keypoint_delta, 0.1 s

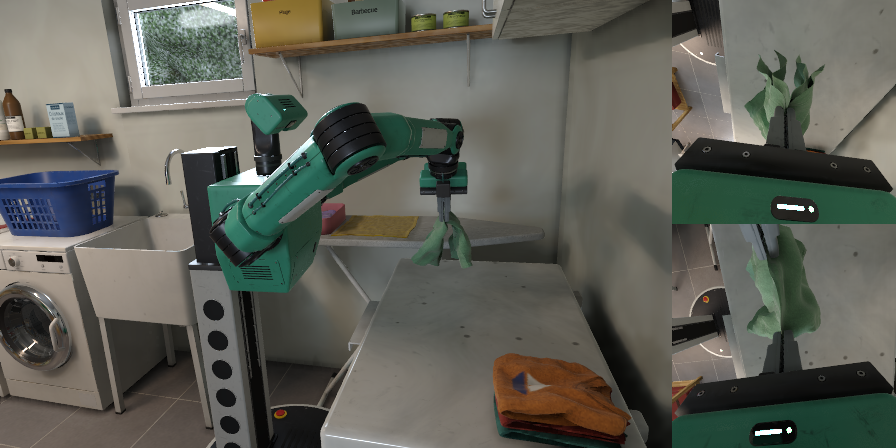R 256 302 1128, 8 96 27, 97 -1 -24, 2. L 282 305 1236, -7 97 -25, 97 1 -25, 2. Base. Camera 551, -2 26 97, 100 6 0

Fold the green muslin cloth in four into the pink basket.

R492478507495500501503500499 L492478506496500502505500500 B500500500
